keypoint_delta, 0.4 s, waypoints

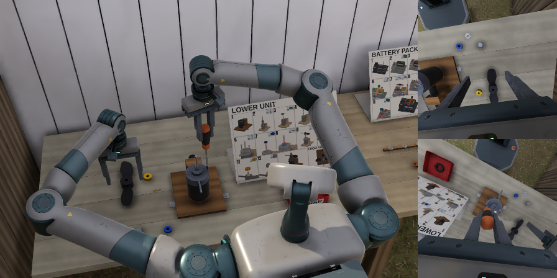R -48 1113 1153, 0 100 0, -89 0 -47, 29. L -327 1260 1100, 0 100 0, -98 0 -18, 98. Camera 2287, -2 70 71, 100 3 0

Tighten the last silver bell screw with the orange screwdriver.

R500509500474500488526500512 L500500500
